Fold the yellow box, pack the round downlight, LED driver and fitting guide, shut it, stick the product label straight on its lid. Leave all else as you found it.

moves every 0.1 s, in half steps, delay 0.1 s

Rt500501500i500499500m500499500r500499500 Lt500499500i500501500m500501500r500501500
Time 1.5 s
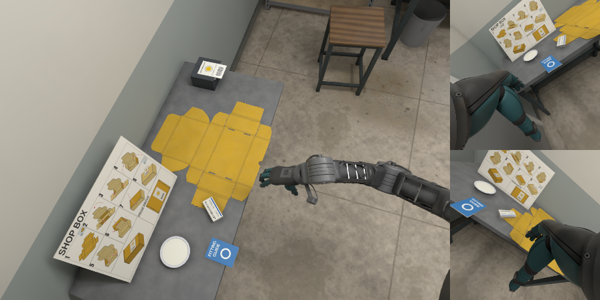C563 R529762342501600500405501533096t515488623i521606624m504606625r487607622e623765350 L515759243501600500594499467096t515512623i521394624m504394625r487393622e571781189

R505514488500492500500t500504501i500498501r500498500 L505502515501502504500t500495501i500503501r500503500e495498491
R512534471500482500500t500516504i500491503m500495501r500495500 L509504537502502508500t500482504i500510503m500506501r500505500e485492479
R518550457500472500500t500506501i500495501m500499500 L512504555505504511500t500494501i500504501m500501500r500504500e475486472
R520554450500470500500t500501500i500498500m500499500r500499500 L514506561505504511500t500491501i500506501m500502500r500505500e470482471
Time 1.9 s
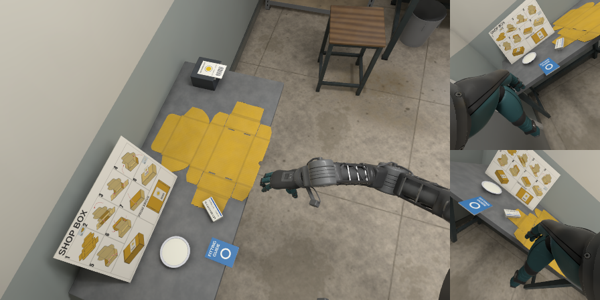C563 R530766338501600500403501525090t515496625i521600626m504604626r488603622e625767349 L516760248497600501594503466089t515502626i521400626m504397626r488397622e570780187

R518556451500468500500t500497498i500500499m500497499r500497500 L514506561505504511500t500504499i500499499m500504500e469480474
R518554451500468500500t500499499i500499499r500496500 L514506561505504511500t500503499m500504500r500504500e472480483
R519554452500470500500t500502500i500497500m500495500r500495500 L514506561505506511500t500502499m500504500r500504500e483488499
R519554452498470501500t500501500i500499500m500499500r500495500 L515508562505506511500t500498499i500496498m500504500r500504500e484486503
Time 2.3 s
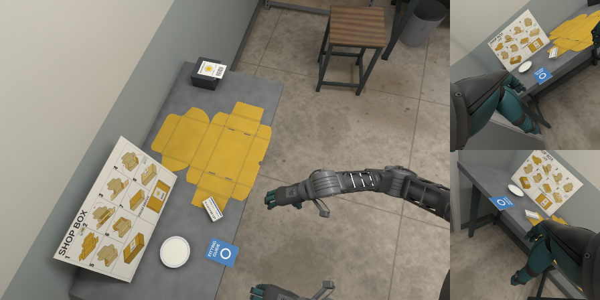C563 R534776328501600500400501503088t515496624i521598625m504601625r488599622e633772348 L518761260489599504593511464085t515503625i521405627m504401626r488402622e563776183

R519554452498470501500t500514501i500492501m500495500r500496500 L515506562506504513500t500496500i500502498m500504500r500504500e485486507
R519554452500468500500t500504500i500496500m500495500r500496500 L514506561506504513500t500496500m500504500r500504500e491490513
R519554452501468502500t500503500i500496500m500495501r500496500 L514506561508504512500t500496500i500491498m500504500r500504500e490490516
R519554452501470502500t500501500m500498500r500495500 L514508561507504510500t500496500m500505500r500504500e481484514
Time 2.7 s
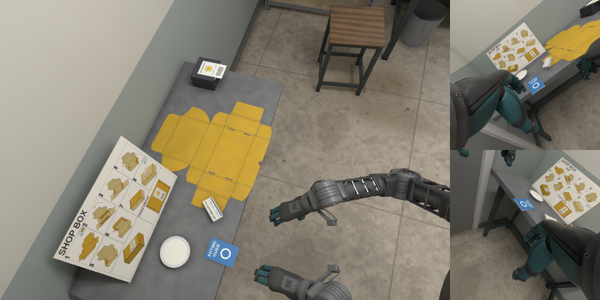C563 R538787318501600500402501482075t515504625i521592626m504595625r488594622e639775347 L521762272481598508590520461077t515499625i521407626m504405626r488407622e561774185

R521554452500470500500t501515500i500492501m500495500 L514508559505504511500t500496500m500505500r500505500e484486517
R518554451500470500500t500502500i500496500r500497500 L512506559505506511500t500496500m500505500r500505500
R519554452500468500500t500500499m500495500r500497500 L514506561506506513500t500496500m500505500r500505500
R519554452498468501500t500497499i500503499m500499500 L514506561506504513500t500496500m500505500
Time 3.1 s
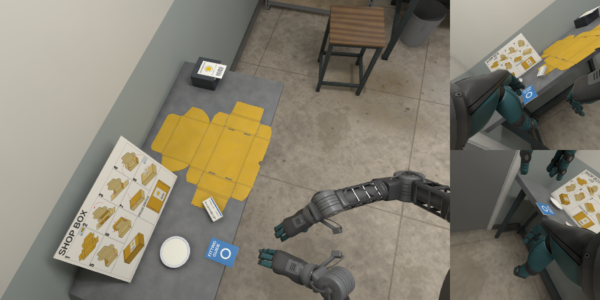C563 R542798309500600501408500462064t515510625i521587626m504590625r488589622e644777346 L523764284474596512587529459074t515494624i521398625m504411626r488413621e558771189

R514542464498476501500t500511499i500497500m500497500 L512506547503504510500t500490500i500504501m500503499r500496500
R507522481t500501500i500500499m500499500 Lt501476497i500514503m500506499r500496500
R501504496500498500500t500511500i500491500m500494500 Lt500501500i500508500m500501500r500501500
Rt500494500i500500499m500498500
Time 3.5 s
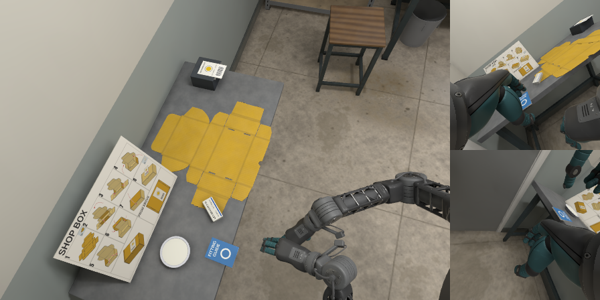C563 R545805303500600500414500450059t515513624i521586625m504588625r488587622e646778345 L524764292469594514584534458050t516478624i521409628m504417625r488411622e559771194

Rt500494500i500501500m500499500 Li500499497
Li500504498
Rm500501500 Lt500496500i500498500m500501500
L500500500t501480498i500506501m500505499
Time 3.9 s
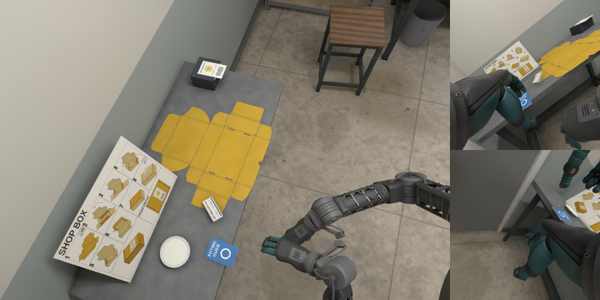C563 R545805303500600500414500450063t515508625i521586625m504586625r488587622e646778345 L524764292469594515584534458062t515490625i521412625m504416625r488415622e559771194

Lt500496500i500503500m500501500e529520514
L501500502t499506500i500506499m500498500e556540527
Le574548538
Le577542539
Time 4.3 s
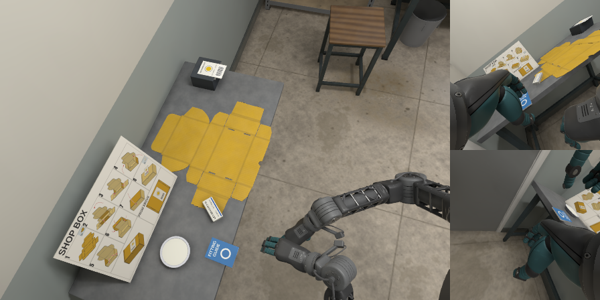C563 R545805303500600500414500450064t515507625i521586625m504586625r488587622e646778345 L524764292469594515584534458055t515486625i521415625m504417625r488415622e565775196

Lt500503500e581536540
Le582530542
L499502498e575522540
Le547512525
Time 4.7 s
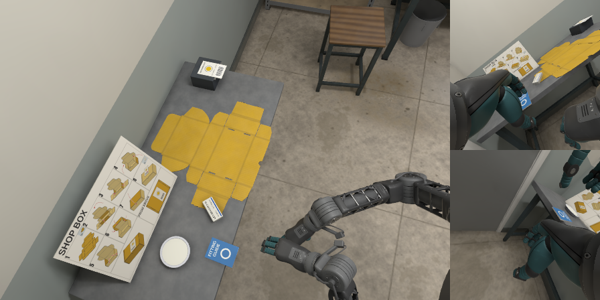C563 R545805303500600500414500450064t515507625i521586625m504586625r488587622e646778345 L524764292469594515584534458060t515490625i521416625m504416625r488415622e580782205

hold
hold
hold
hold
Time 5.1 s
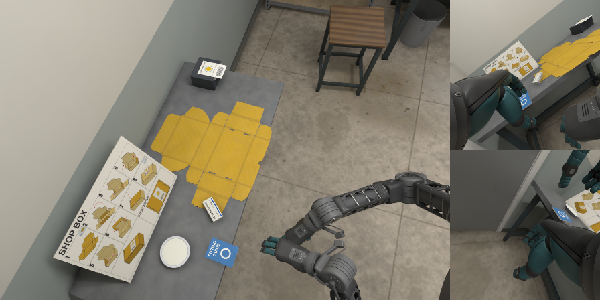C563 R545805303500600500414500450064t515507625i521586625m504586625r488587622e646778345 L524764292469594515584534458060t515490625i521416625m504416625r488415622e586784208

hold
R500494500 L500494500
R500482500e499484498 L500482500e500482500
R498466501e499466498 L500466500e502464499
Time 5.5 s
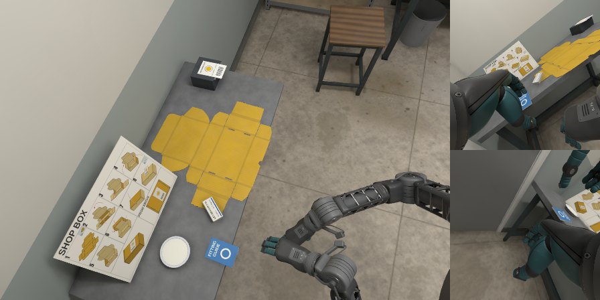C563 R545804303500600500414500450064t515507625i521586625m504586625r488587622e646778345 L524764292469594515584534458060t515490625i521416625m504416625r488415622e586784208

R498452501e499452498 L500452500e500452500
R500444500e496452501 L500444500e497450505
R500446500e499454502 L498446501e497452505
R500452500e498454501 L500452500e499454502
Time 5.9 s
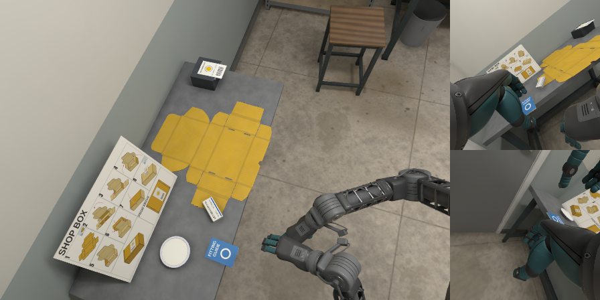C563 R545794303500600500414500450064t515507625i521586625m504586625r488587622e646770345 L525754292469594515584534458060t515490625i521416625m504416625r488415622e586775208

R500456500e500454500 L500456500e500456500
R500456500e500454500 L502456499e500454500
R500454500e500454500 L500454500e500454500
R500456500e500454500 L500456500e500456500
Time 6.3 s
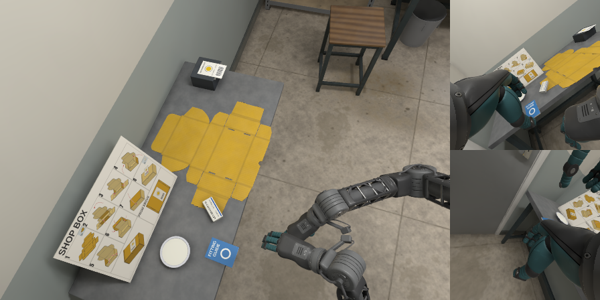C563 R545785303500600500414500450064t515507625i521586625m504586625r488587622e646761345 L525745292469594515584534458060t515490625i521416625m504416625r488415622e586766209

R500456500e500456500 L500456500e500456500
R500458500e500456500 L500458500e502456499
R500464500e503456497 L500464500e503458495
R500478500e503466497 L500478500e504468493
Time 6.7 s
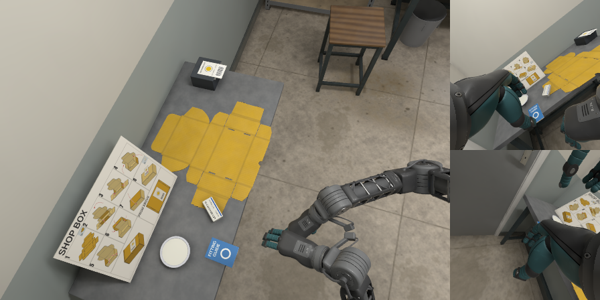C563 R545776303500600500414500450064t515507625i521586625m504586625r488587622e646752345 L524736292469594515584534458060t515490625i521416625m504416625r488415622e586757209

hold
hold
hold
hold
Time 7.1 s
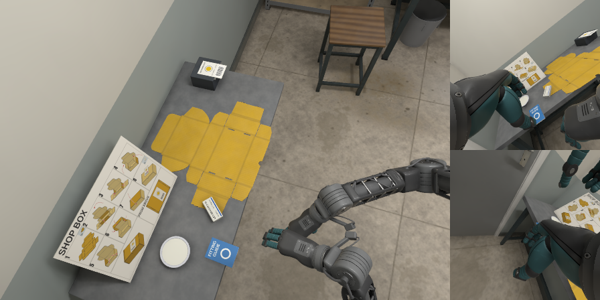C563 R545775303500600500414500450064t515507625i521586625m504586625r488587622e646748344 L525734292469594515584534458060t515490625i521416625m504416625r488415622e586753208

R500498500
hold
B505500500
B515500500
B528500499
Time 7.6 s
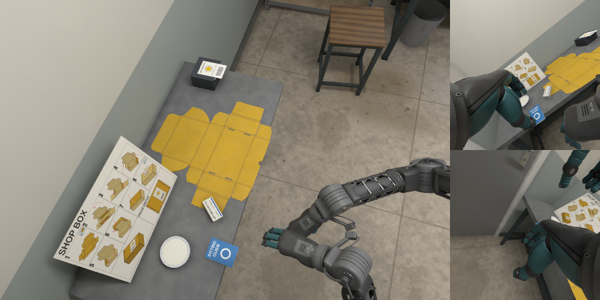C563 R545775303500600500414500450064t515507625i521586625m504586625r488587622e646748345 L524734292469594515584534458060t515490625i521416625m504416625r488415622e586753208

B540500499
B550500498
B559500498
B565500498
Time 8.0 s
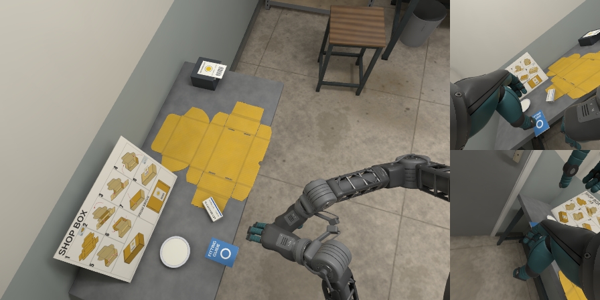C563 R531775308500600500413500450064t515507625i521586625m504586625r488587622e633748349 L511734297469594515584534458060t515490625i521416625m504416625r488415622e572753213

B570500499
B572500499
B572500498
B569500498
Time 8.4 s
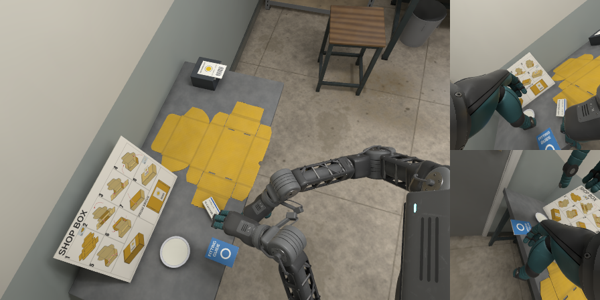C563 R506775317500600500413500450064t515507625i521586625m504586625r488587622e608748358 L485734307469594515584534458060t515490625i521416625m504416625r488415622e547753222

B564500498
B557500498
B548501499
B538501499
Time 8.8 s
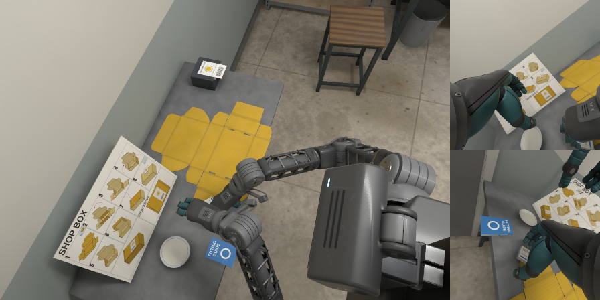C563 R481774327500600500413500451064t515507625i521586625m504586625r488587622e584748367 L461734316469594515583534457060t515490625i521416625m504416625r488415622e522753231

B526500499
B514500499
hold
hold
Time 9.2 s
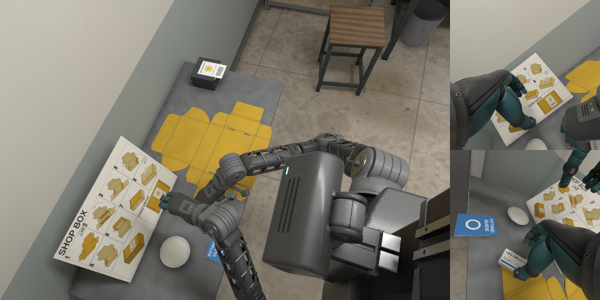C563 R470774331500600500413500451064t515507625i521586625m504586625r488587622e573748371 L450734321469594515583534457060t515490625i521416625m504416625r488415622e510753235

hold
hold
hold
hold
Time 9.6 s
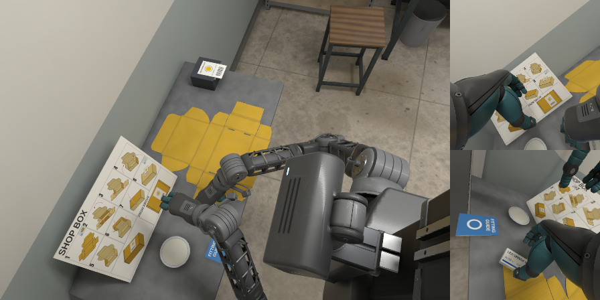C563 R471775331500600500413500451064t515507625i521586625m504586625r488587622e573748371 L450734320469594515583534457060t515490625i521416625m504416625r488415622e511753235

hold
hold
R500506500
R498542499
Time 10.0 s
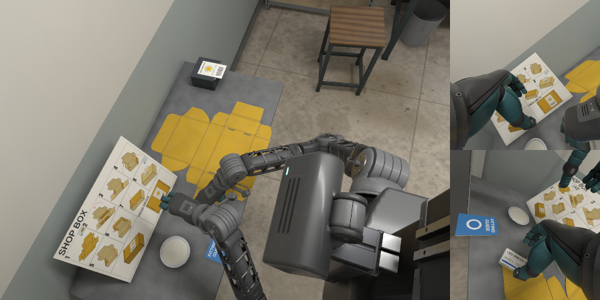C563 R471775331500600500413500451064t515507625i521586625m504586625r488587622e573748371 L450734320469594515583534457060t515490625i521416625m504416625r488415622e511753235

R497580497
R497582497
R498556499
R499524502
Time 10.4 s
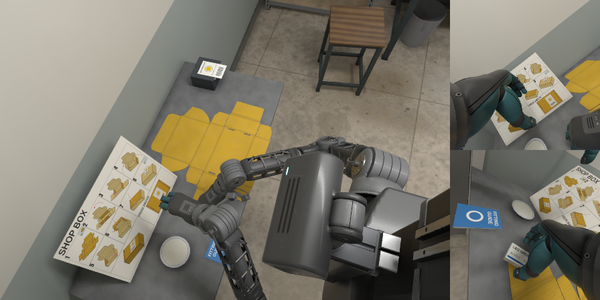C563 R470786330500600500413500451064t515507625i521586625m504586625r488587622e575750368 L450734320469594515583534457060t515490625i521416625m504416625r488415622e511753235

hold
hold
Ri500499500r500497500
Rt500505500i500496500m500498500
Rt500511499i500493500m500497499
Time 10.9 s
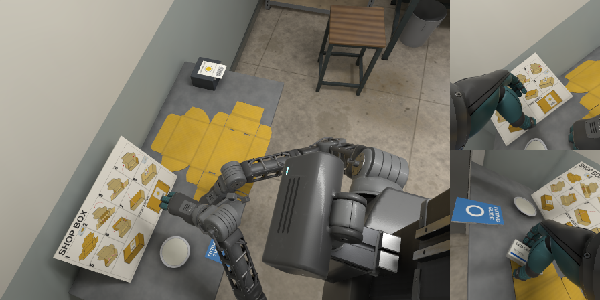C563 R470789331500600500413500451064t515507625i521586625m504586625r488586622e575750368 L450734320469594515583534457060t515490625i521416625m504416625r488415622e511753235

Rt501518499i500490500m500494500
Rt501514499i500492500m500494500r500497500
Rt500496500i500501500m500498500
Rt499490500r500497500
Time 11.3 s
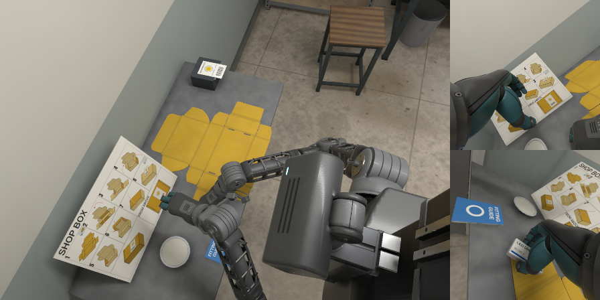C563 R470789331500600500413500451041t516522624i521577625m504580625r488583622e575750368 L450734320469594515583534457060t515490625i521416625m504416625r488415622e511753235

Rt499489500i500504500m500501500
Rt499498500i500501500r500497500
Rt500507500i500496500m500499500r500497500
Rt500504500i500497500m500497500
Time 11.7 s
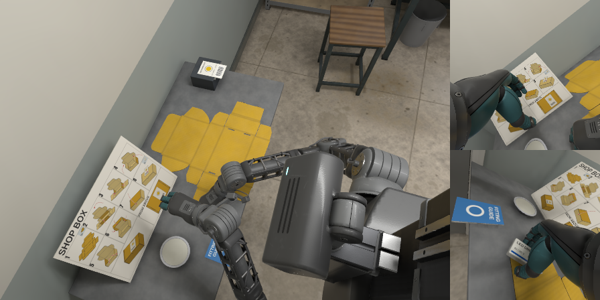C563 R470789331500600500413500451053t515513624i521580625m504581625r488580622e575750368 L450734320469594515583534457060t515490625i521416625m504416625r488415622e511753235

Rt501506500i500497500m500498500
Rt501510499i500494500m500496500r500497500
Rt501515498i500491499m500495499
Rt501515497i500491498m500494499r500494500
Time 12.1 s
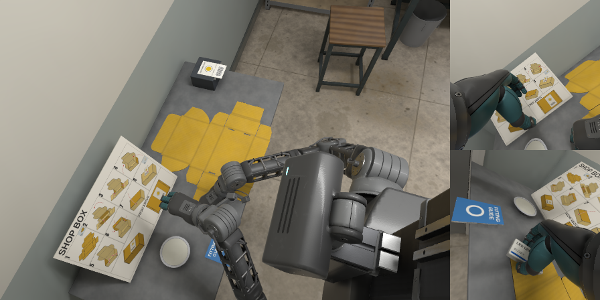C563 R470789331500600500413500451040t516522624i521576625m504577625r488577622e575750368 L450734320469594515583534457060t515490625i521416625m504416625r488415622e511753235

Ri499490498m500495499r500494500
Rr500498500
Rt500514497r500498499
Rt500515497i500490499r500498499
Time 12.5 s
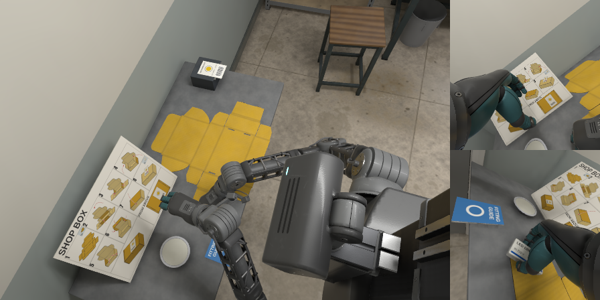C563 R470789331500600500413500451037t516522624i520575625m504575625r488575622e575750368 L450734320469594515583534457060t515490625i521416625m504416625r488415622e511753235

hold
hold
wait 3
R500488500
R500468500
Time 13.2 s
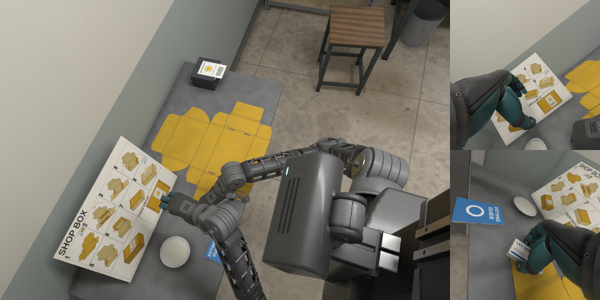C563 R470789331500600500413500451037t516522624i521574625m504575625r487574621e575750368 L450734320469594515583534457060t515490625i521416625m504416625r488415622e511753235

R502434506
R504410520500502500500
R514422554500508500500
R524452587500512500500
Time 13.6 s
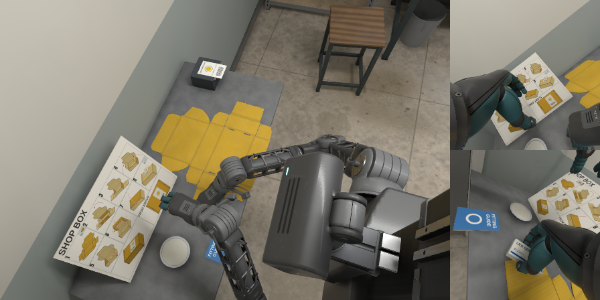C563 R470778332500600500413500451037t516522624i521574625m504575625r487574621e574748371 L450734320469594515583534457060t515490625i521416625m504416625r488415622e511753235

R531482608499516498500e551472537
R530494614500516500500e554472532
R530502614500516500500e554472527
R530504614500516500500
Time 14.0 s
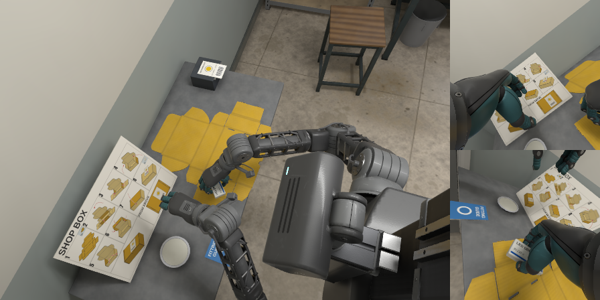C563 R475772351500600500408500460037t516522624i521574625m504575625r487574621e582742378 L450734320469594515583534457060t515490625i521416625m504416625r488415622e511753235

R530504614500518500500
R530502614500518500500
R530502614502516499500
R530502614502516499500
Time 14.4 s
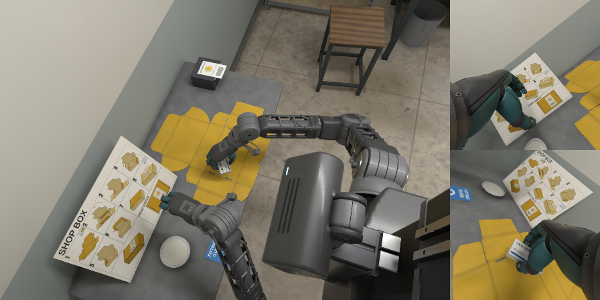C563 R481773374500600500404500471037t516522624i521574625m504575625r487574621e592736383 L450734320469594515583534457060t515490625i521416625m504416625r488415622e511753235

R530502614500516500500t499515497r500499500
R532502614500518500500
R532502614499518498500
R530502614502516499500e506488506 L500504506501500502500t500499500i500501500r500503500
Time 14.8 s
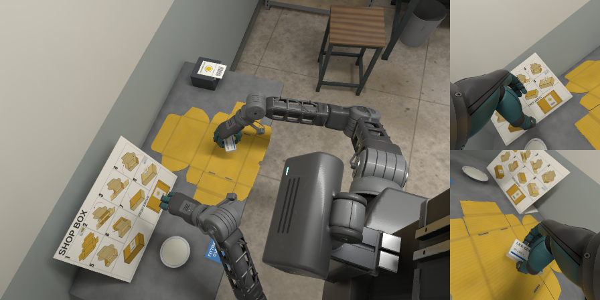C563 R487773396500600500402500482037t515522624i521574625m504575625r487575622e598731386 L450734320469594515583534457060t515490625i521416625m504416625r488415622e511753235

R530502614502516499500 L498526534504504507500t501491500i500505500m500502500e473496479
R530502614500516500500 L495554566508510514500t500496500m500505500r500504500e445490462
R530502614500518500500 L492572584512512517500t501488499i500507500r500503500e430480461
R530502612500518500500 L491574588513514517500t500498500i500503500m500504500r500504500e436474475
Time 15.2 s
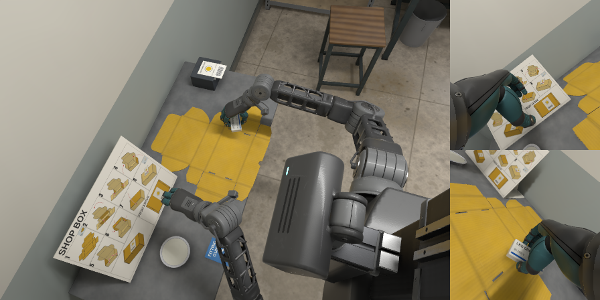C563 R494773419500600500400500493037t515522624i521574625m504575625r487575622e599728387 L450739327465592519580539455052t515485625i521420625m504418625r488418622e506752231

R530500614502516499500 L491572588513514517500t500492499i500505500e457476496
R530502612502516499500 L493574586513514517500t501483497i500511499m500506499r500505500e468478512
R530502614502516499500 L493576588513512517500t500497500i500502500m500501500e472474523
R530504612502516499500 L493580581511512515500t500492498i500506499m500505499e468464531
